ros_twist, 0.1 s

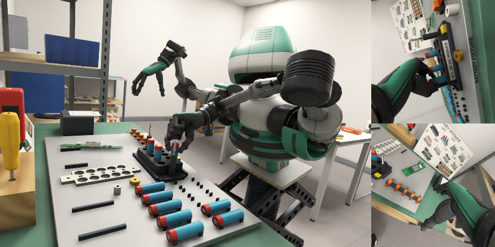R 421 -308 185, 0 0 -100, 100 0 0, 96, tips 15 -12 123, 21 106 124, 4 106 125, -13 107 122, -28 104 102. L 488 48 83, 55 66 -50, -77 64 -1, 6, tips 15 -32 124, 16 -62 125, 6 -45 63, -10 -43 56, -22 -41 51. Base. Camera 821 587 313, -54 -81 -24, -84 52 13

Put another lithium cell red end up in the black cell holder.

right_twist: {linear: {x: 0.000, y: 0.000, z: 0.000}, angular: {x: 0.00, y: 0.00, z: 0.00}}
right_gripper: {position: 0.096}
right_thumb: {thumb_x: 0.000, thumb_y: 0.000, thumb_z: 0.000}
right_index: {index_x: 0.000, index_y: 0.000, index_z: 0.000}
right_middle: {middle_x: 0.000, middle_y: 0.000, middle_z: 0.000}
right_ring: {ring_x: 0.000, ring_y: 0.000, ring_z: 0.000}
right_little: {little_x: 0.000, little_y: 0.000, little_z: 0.000}
left_twist: {linear: {x: 0.000, y: -0.002, z: -0.024}, angular: {x: 0.00, y: 0.00, z: 0.00}}
left_gripper: {position: 0.000}
left_thumb: {thumb_x: 0.000, thumb_y: 0.000, thumb_z: 0.000}
left_index: {index_x: 0.000, index_y: 0.000, index_z: 0.000}
left_middle: {middle_x: 0.000, middle_y: 0.000, middle_z: 0.000}
left_ring: {ring_x: 0.000, ring_y: 0.000, ring_z: 0.000}
left_little: {little_x: 0.000, little_y: 0.000, little_z: 0.000}
cmd_vel: {linear: {x: 0.000, y: 0.000}, angular: {z: 0.00}}
